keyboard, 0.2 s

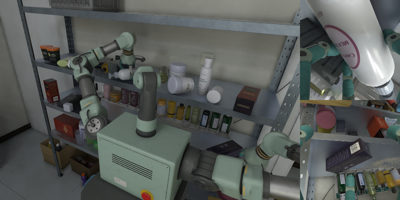R 460 621 612, -9 92 37, -72 -32 61, 118, tips 0 -67 147, 58 33 147, -58 34 147. L -121 351 1128, -4 88 48, 39 46 -80, 54, tips 0 58 146, 16 -16 143, -18 -16 144. Base. Camera 1766, 2 44 90, 100 -5 0

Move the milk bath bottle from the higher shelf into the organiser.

R> x1 L> a2 r2 s29 e13 x15
